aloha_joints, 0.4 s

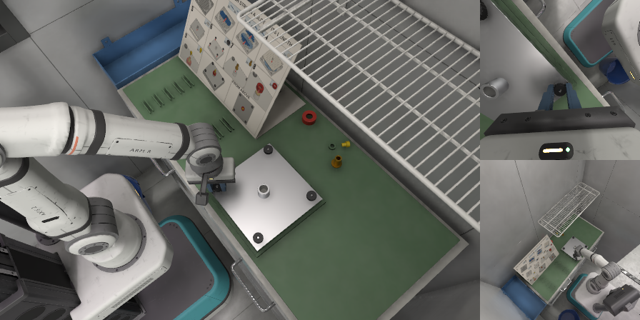R joints 16 -3 136 0 46 -70, 361 -87 58, 1 0 -100, -80 60 0, 23. Torso joints 358. Base. Camera 262 -434 868, 21 41 -89, 80 -60 -9
[0.285, -0.049, 2.382, 0.004, 0.803, -1.217, 0.21, 0.358, 0.000, 0.000, 0.000]

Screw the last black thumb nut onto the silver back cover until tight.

[0.284, -0.043, 2.377, 0.002, 0.809, -0.225, 0.16, 0.358, 0.000, 0.000, 0.000]
